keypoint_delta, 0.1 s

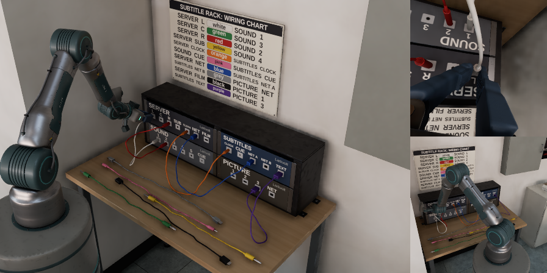R -261 991 1803, 45 54 71, -77 -15 61, 13. Base. Camera 1170, 0 52 85, 100 1 0

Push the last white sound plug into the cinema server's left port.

R507499508498498504505499498 B500500500
